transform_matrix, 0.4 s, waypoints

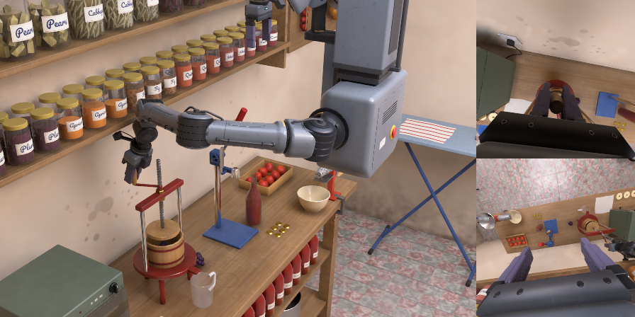R 390 -41 1765, 0 0 -100, 0 100 0, 94. L 673 324 1333, 37 0 -93, -1 -100 0, 24. Base. Camera -547 1627 2267, 47 -77 -44, -85 -52 0
right matrix: -1.000 0.000 0.000 0.390 0.000 1.000 -0.001 -0.041 0.000 -0.001 -1.000 1.765; gripper: 0.094
left matrix: 0.930 -0.009 0.367 0.673 -0.009 -1.000 -0.001 0.324 0.367 -0.002 -0.930 1.333; gripper: 0.024
base: 0.000 0.000 0.000

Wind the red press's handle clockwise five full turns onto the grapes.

right matrix: -1.000 0.000 0.000 0.390 0.000 1.000 0.000 -0.041 0.000 0.000 -1.000 1.766
left matrix: 0.931 -0.005 0.365 0.664 -0.004 -1.000 -0.003 0.238 0.365 0.002 -0.931 1.334; gripper: 0.021
